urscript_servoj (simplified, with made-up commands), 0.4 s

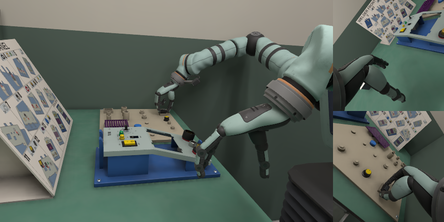R joints 36 112 -31 108 105 -40 28, 535 -444 21, 0 0 -100, 99 12 0, 10, tips 13 22 105, 13 53 106, 5 37 62. L joints 120 76 -83 132 97 -87 105, 503 132 104, 0 0 -100, -99 15 0, 81, tips 13 10 103, 17 -88 105, 3 -88 105. Torso joints 104. Base. Camera 661 447 294, -15 -94 -29, -99 13 7
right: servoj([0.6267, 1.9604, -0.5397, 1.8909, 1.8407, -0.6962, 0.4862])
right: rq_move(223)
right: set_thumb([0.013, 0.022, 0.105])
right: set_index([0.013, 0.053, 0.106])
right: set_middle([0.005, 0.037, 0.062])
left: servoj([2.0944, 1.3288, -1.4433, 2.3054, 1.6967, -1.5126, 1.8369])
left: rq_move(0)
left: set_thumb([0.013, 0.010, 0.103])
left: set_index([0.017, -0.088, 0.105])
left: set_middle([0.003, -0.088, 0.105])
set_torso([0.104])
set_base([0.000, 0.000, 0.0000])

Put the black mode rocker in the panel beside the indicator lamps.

right: servoj([0.6291, 1.9685, -0.5386, 1.8923, 1.8531, -0.6982, 0.4817])
right: rq_move(255)
right: set_thumb([0.014, 0.036, 0.100])
right: set_index([0.015, 0.041, 0.101])
right: set_middle([0.005, 0.037, 0.058])
left: servoj([2.0949, 1.3293, -1.4432, 2.3063, 1.6970, -1.5129, 1.8374])
